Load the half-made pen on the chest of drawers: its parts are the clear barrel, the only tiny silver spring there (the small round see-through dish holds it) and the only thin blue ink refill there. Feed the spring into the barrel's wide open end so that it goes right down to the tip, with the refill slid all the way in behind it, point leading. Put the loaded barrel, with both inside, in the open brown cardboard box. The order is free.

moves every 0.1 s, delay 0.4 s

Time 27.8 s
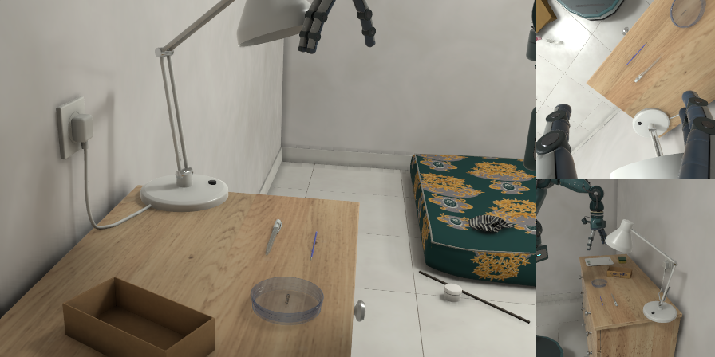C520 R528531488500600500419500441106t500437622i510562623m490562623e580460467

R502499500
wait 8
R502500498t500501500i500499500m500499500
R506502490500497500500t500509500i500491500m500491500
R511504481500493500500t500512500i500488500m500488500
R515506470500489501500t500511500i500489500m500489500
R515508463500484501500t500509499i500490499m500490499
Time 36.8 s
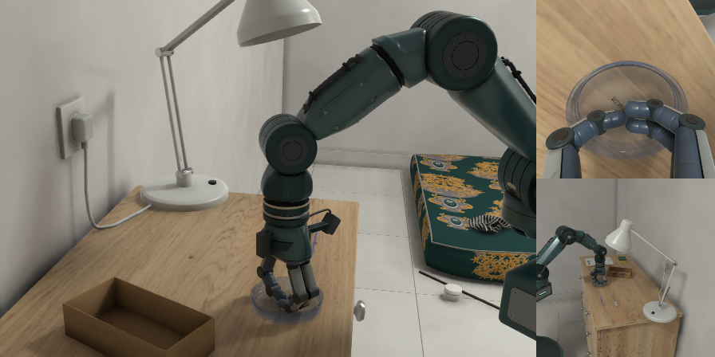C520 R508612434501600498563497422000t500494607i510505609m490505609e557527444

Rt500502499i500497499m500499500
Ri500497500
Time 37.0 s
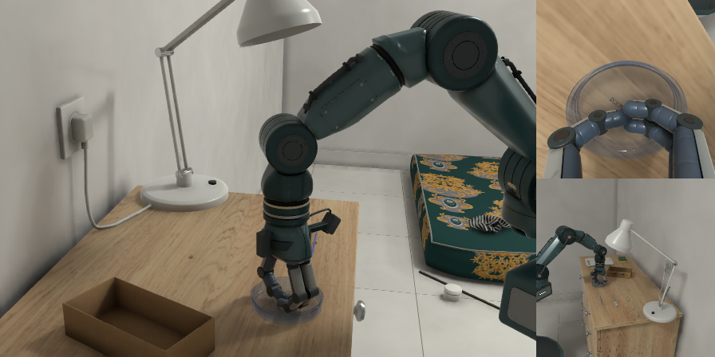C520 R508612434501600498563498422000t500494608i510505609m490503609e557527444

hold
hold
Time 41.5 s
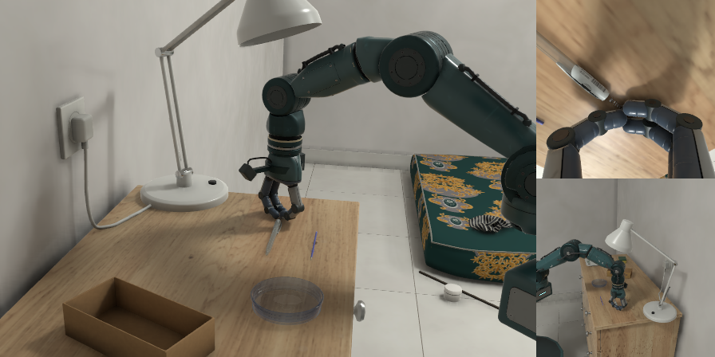C520 R508612509498600500437499578000t500494607i510505609m490503608e556537480

R500499494
R500499494
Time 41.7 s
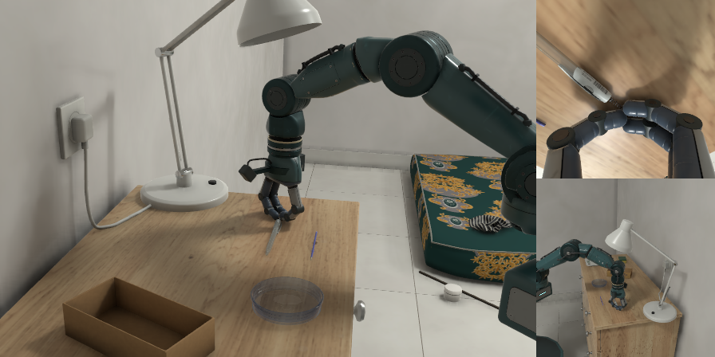C520 R508612508498600500437499578000t500494607i510505609m490503608e557536480

hold
hold
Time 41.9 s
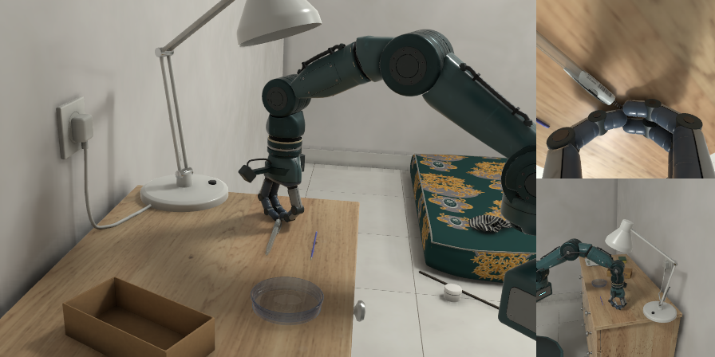C520 R508612507498600500437499578000t500494607i510505609m490503608e557536479

hold
Rt500501499i500499499
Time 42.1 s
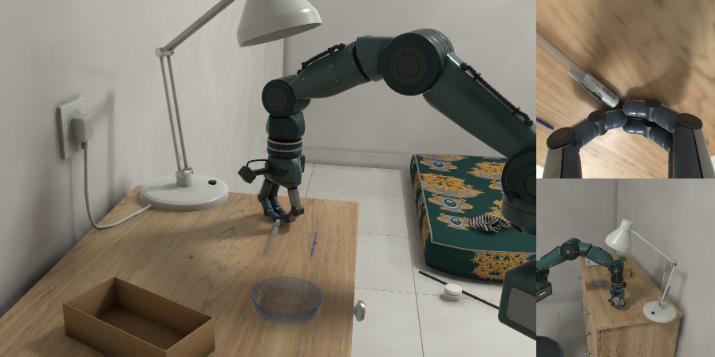C520 R508612506498600500437499578000t500494607i510505609m490503608e556536478

Rt500501500i500499500
Rt500498500i500502500m500502500
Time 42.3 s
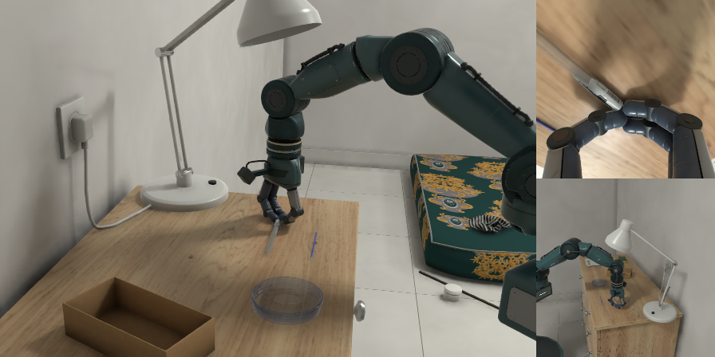C520 R508612505498600500437499578000t500494607i510505609m490503608e556535478

Rt500497500i500503500m500503500
Rt500495500i500505500m500505500
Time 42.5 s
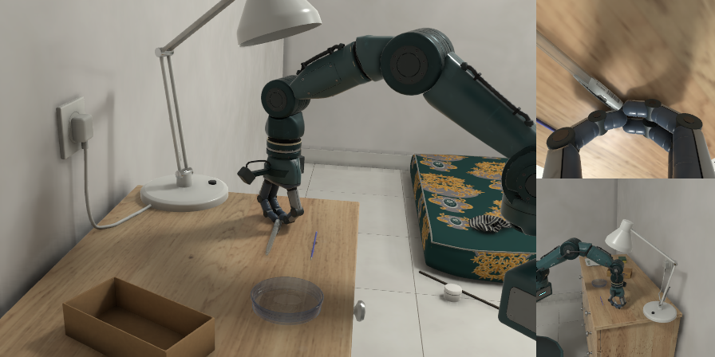C520 R508612505498600500437499578000t500494607i510505609m490503608e556535478

Rt500495500i500506500m500507500
Ri500505500
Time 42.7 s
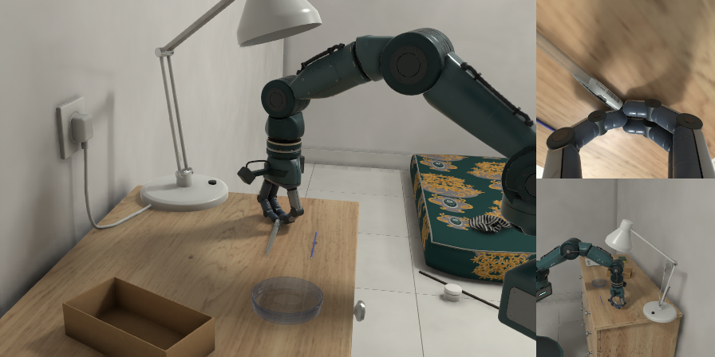C520 R508612505498600500437499578000t500494608i510505609m490503608e556535478

Rm500505501
Rt500499500
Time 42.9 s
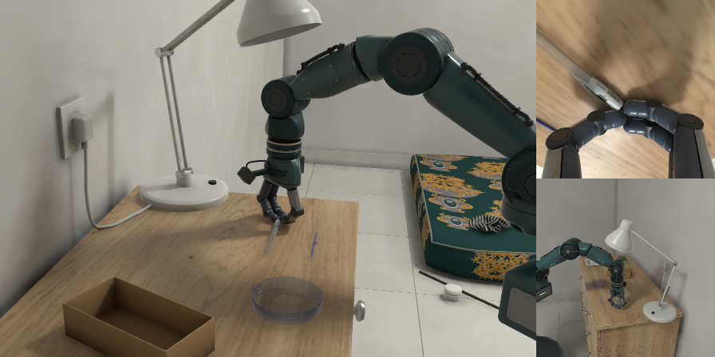C520 R508612505498600500437499578000t500492608i510506609m490505608e556535478

hold
hold
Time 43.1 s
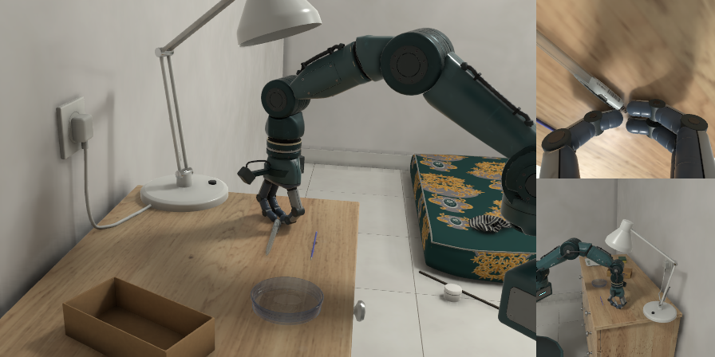C520 R508612505498600500437499578006t500489608i510510609m490508608e556535478

hold
R502493500501499500500
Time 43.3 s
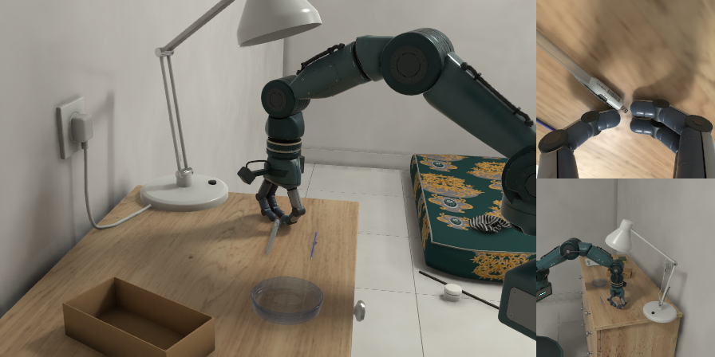C520 R508612505498600500437499578010t500488608i510512609m490512609e556535478

R504488499501496500500
R509491491500489501500
R515497484500481500500
R519500478501473500500
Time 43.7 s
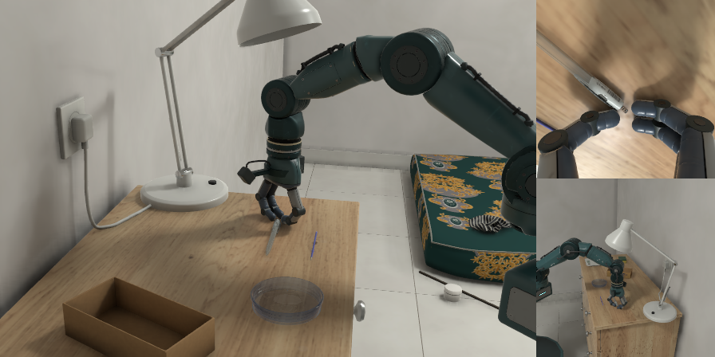C520 R508612505498600500437499578010t500487608i510512609m490512609e557535478

R521501476501469500500
R521501476500470500500
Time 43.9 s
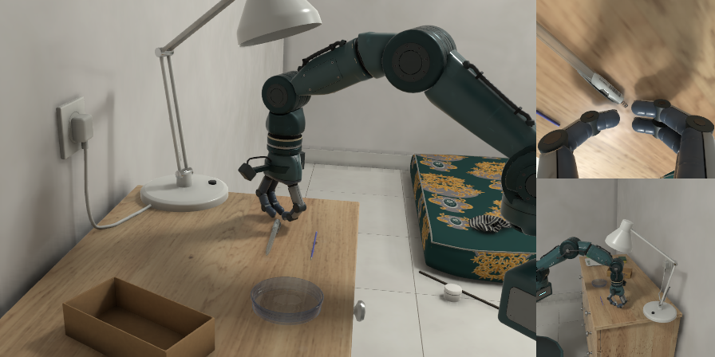C520 R509609505498600501433498575010t500487608i510512609m490512609e558532477

R519500478500474500500
R515500483500479500500
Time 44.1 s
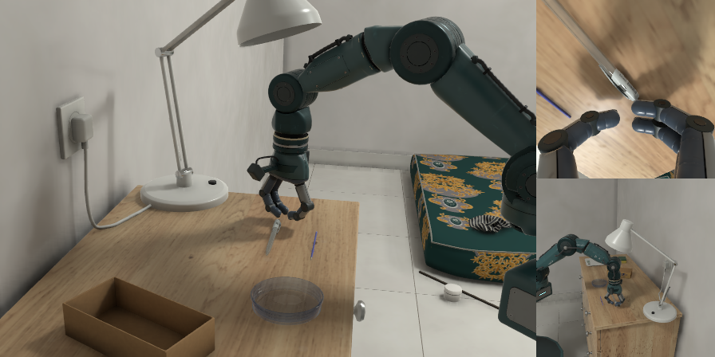C520 R512609501498600501422498562010t500487608i510512609m490512609e561528474

R511500488500485500500e504495491
R506500494500493500500
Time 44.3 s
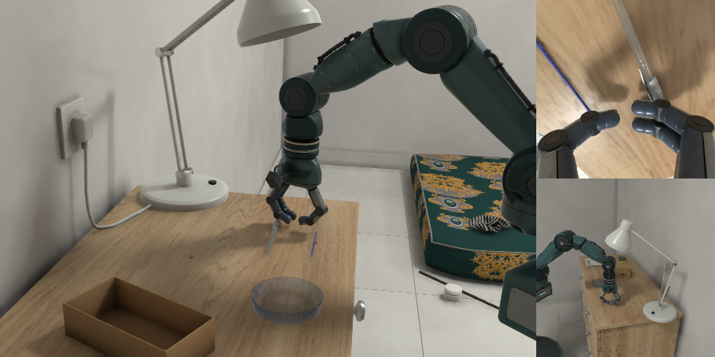C520 R517610495497600501409497542010t500487608i510512609m490512609e565524471

hold
hold
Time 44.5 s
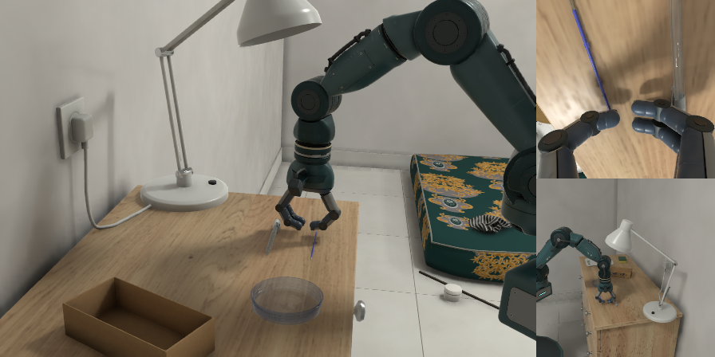C520 R521610491497600501403497525010t500487608i510512609m490512609e567522469

R502502501500500499500
R502506500
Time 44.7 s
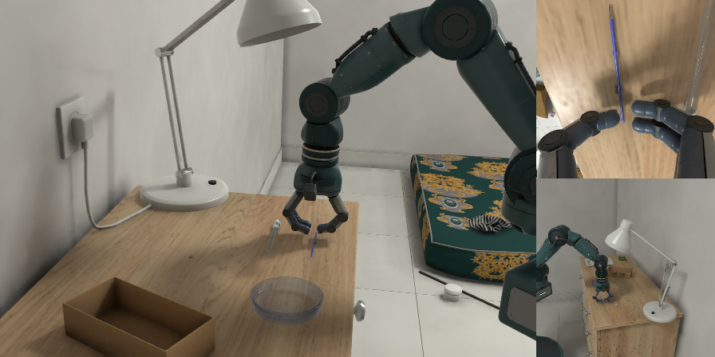C520 R522610489497600501401497515010t500487608i510512609m490512609e568521468

R502507500
R502505500499500500500
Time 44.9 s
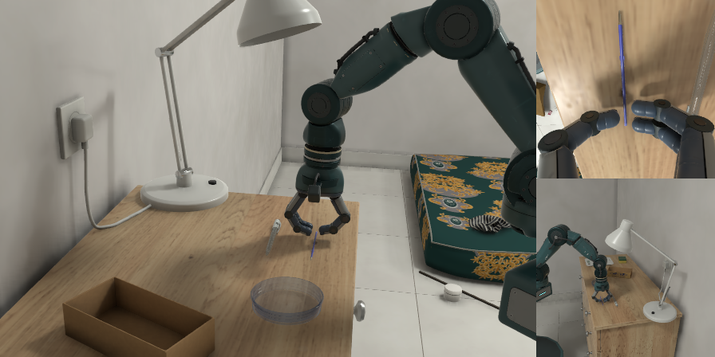C520 R522610489497600501401497515010t500487608i510512609m490512609e568521468

R501503500
R501501500t500499501
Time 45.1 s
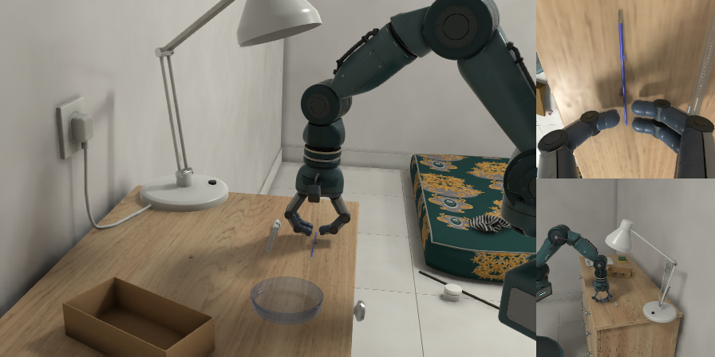C520 R523612489498600501401497515010t500487608i510512609m490512609e567522468

hold
Ri500501501
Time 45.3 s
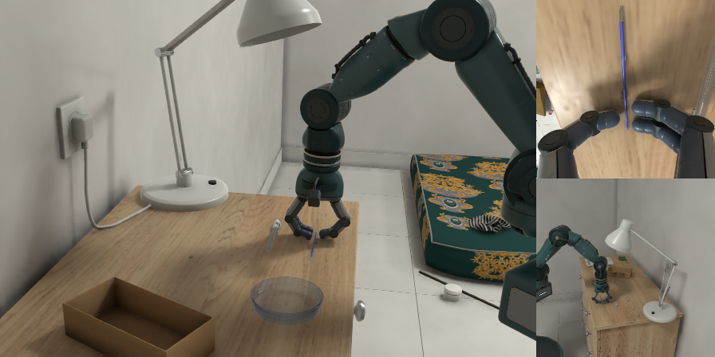C520 R523613489498600501401498515010t500487608i510512609m490512609e566522468

Rt500503502i500497501m500496501
Rt500504501i500496501
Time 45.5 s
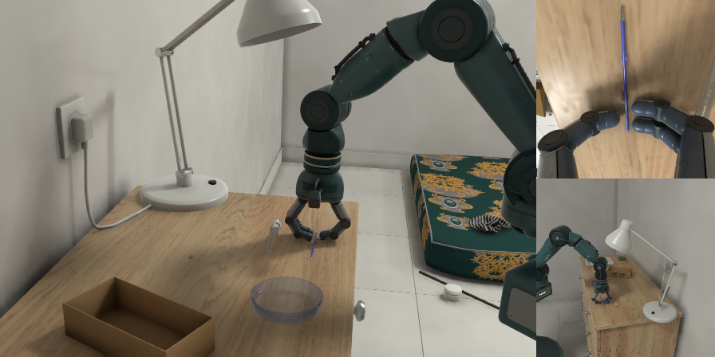C520 R523613489498600500401498515010t500487607i510512609m490512609e566522469

Ri500495500m500495500
Rt500504500i500495500m500495500
Rt500503500i500495500m500495500
Ri500495500m500495500
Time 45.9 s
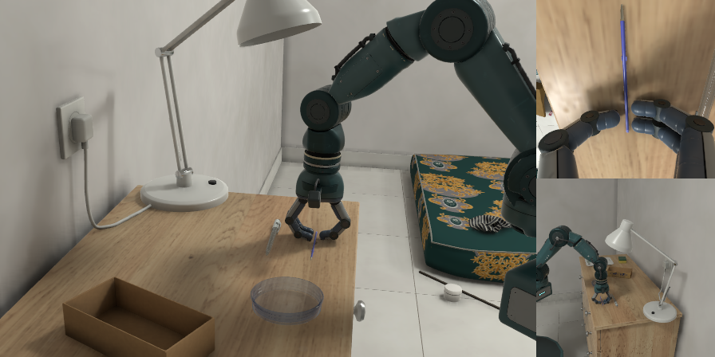C520 R523613489498600500401498515005t500490608i510510609m490509609e566522469

Rt500503500
Rt500500499i500499499m500499499
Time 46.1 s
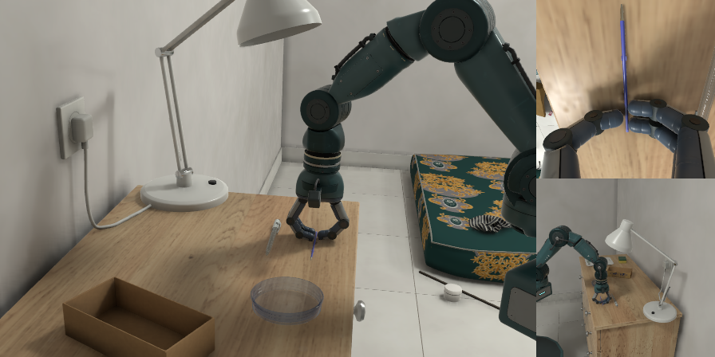C520 R523613489498600500401498515002t500491608i510508609m490507609e566522469

Rt500503497i500497498m500497498
Rt500506495i500495496m500495496
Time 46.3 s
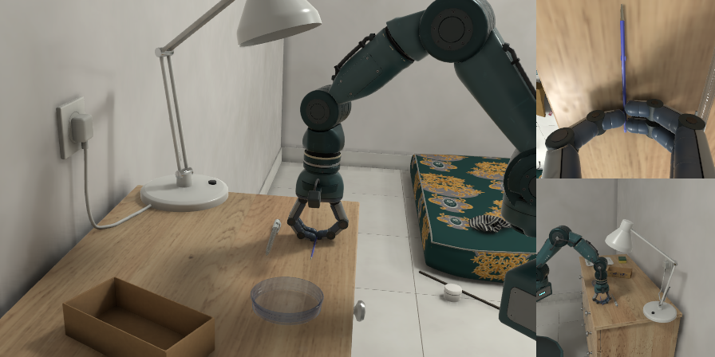C520 R523613489497600500401497515000t500493608i510505609m490505609e566522469

Ri500495497m500495497
Rt500507496
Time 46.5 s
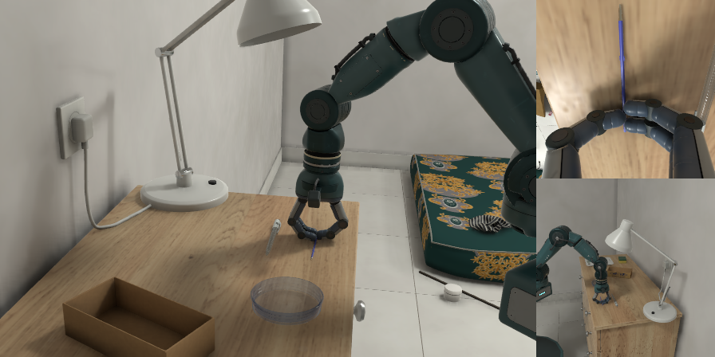C520 R523613489498600500401498515000t500492608i510505609m490505609e566522469

hold
hold
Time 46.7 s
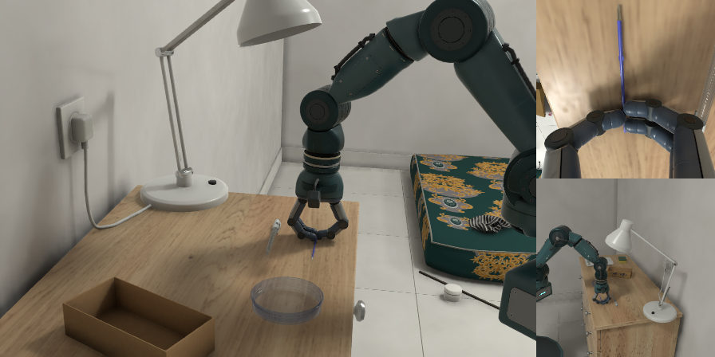C520 R523613489498600500401498515000t500492607i510505608m490505608e566522469

R501496500
R501491502
R499490508
R496492515501500501500
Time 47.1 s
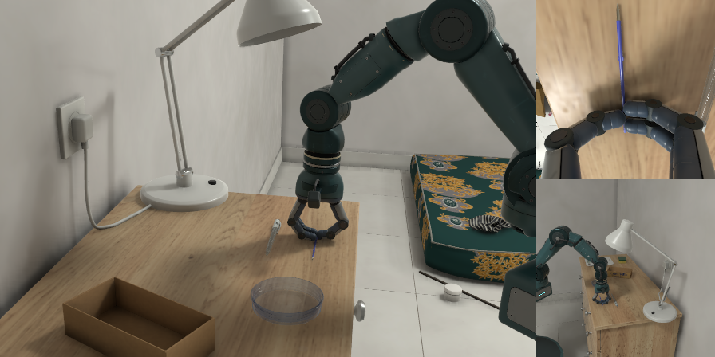C520 R523613489498600500401498515000t500493607i510505608m490505608e566522469

R493493525501500502500
R490493535501500503500
